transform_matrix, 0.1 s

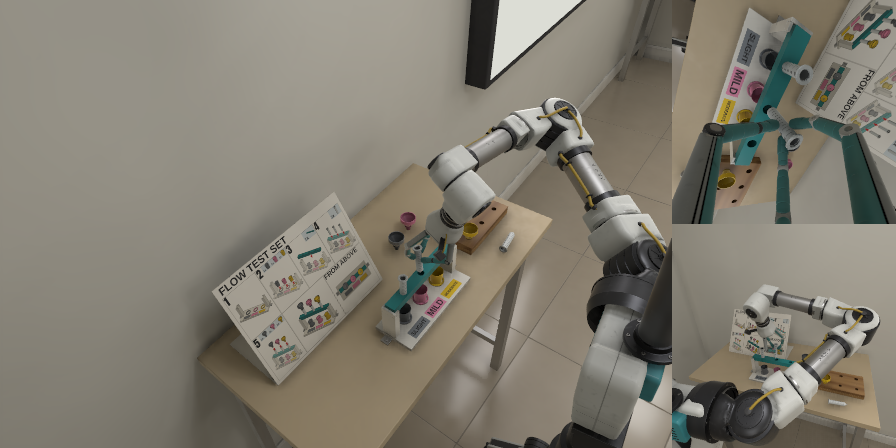R 496 -119 191, 42 -8 -90, 89 -17 43, 16, tips 0 -14 198, 13 7 199, -13 6 199. Base. Camera 107 629 1133, 47 -54 -69, -82 -57 -11
matrix: 0.190 0.888 0.419 0.496 0.982 -0.172 -0.081 -0.119 0.000 0.427 -0.904 0.191; gripper: 0.016; thumb: 0.000 -0.014 0.198; index: 0.013 0.007 0.199; middle: -0.013 0.006 0.199
base: 0.000 0.000 0.000

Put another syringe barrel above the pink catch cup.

matrix: 0.181 0.907 0.380 0.498 0.983 -0.161 -0.084 -0.121 -0.015 0.388 -0.921 0.193; gripper: 0.001; index: 0.009 0.005 0.197; middle: -0.010 0.005 0.198
